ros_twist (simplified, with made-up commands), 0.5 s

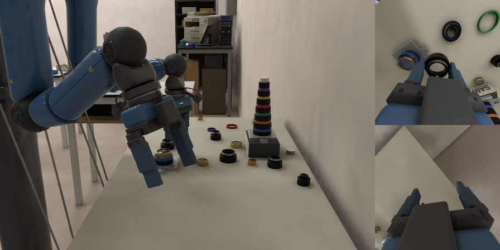R 395 -399 207, 36 -21 -91, -50 -87 0, 94. L 346 176 78, 0 1 -100, 67 75 1, 59. Base. Camera 468 -1015 480, -7 95 -30, 100 7 -1

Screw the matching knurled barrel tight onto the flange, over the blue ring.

right_twist: {linear: {x: 0.000, y: 0.000, z: 0.000}, angular: {x: 0.00, y: 0.00, z: 0.00}}
right_gripper: {position: 0.094}
left_twist: {linear: {x: -0.063, y: -0.144, z: -0.010}, angular: {x: -0.01, y: -0.01, z: 0.06}}
left_gripper: {position: 0.051}
cmd_vel: {linear: {x: 0.000, y: 0.000}, angular: {z: 0.000}}
